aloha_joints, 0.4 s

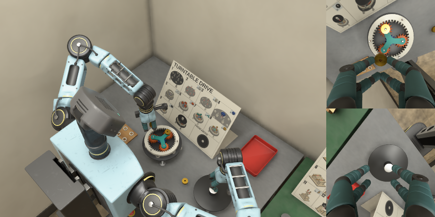R joints 118 79 -125 130 -91 81 94, 366 -293 150, 0 0 -100, -71 70 0, 46, tips 19 -31 131, 19 31 131, -19 31 131, -19 -31 131. L joints 126 35 -122 129 105 -69 144, 349 115 190, 4 6 -100, -48 -87 -7, 21, tips 19 18 131, 19 -19 130, -19 -6 126, -19 6 126. Torso joints 672. Base. Camera -137 -506 1310, 42 45 -79, 69 -72 -4
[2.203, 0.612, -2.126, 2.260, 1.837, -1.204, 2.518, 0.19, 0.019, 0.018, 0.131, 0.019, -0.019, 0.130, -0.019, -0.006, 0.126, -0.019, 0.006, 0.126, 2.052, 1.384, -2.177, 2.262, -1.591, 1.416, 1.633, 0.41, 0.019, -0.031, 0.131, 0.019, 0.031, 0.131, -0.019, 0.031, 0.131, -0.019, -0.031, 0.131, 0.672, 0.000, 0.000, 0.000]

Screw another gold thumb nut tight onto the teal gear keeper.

[2.204, 0.610, -2.124, 2.262, 1.838, -1.205, 2.521, 0.05, 0.019, 0.006, 0.126, 0.019, 0.003, 0.121, -0.019, 0.001, 0.123, -0.019, -0.001, 0.122, 2.053, 1.389, -2.177, 2.264, -1.593, 1.418, 1.631, 0.41, 0.019, -0.031, 0.131, 0.019, 0.031, 0.131, -0.019, 0.031, 0.131, -0.019, -0.031, 0.131, 0.672, 0.000, 0.000, 0.000]
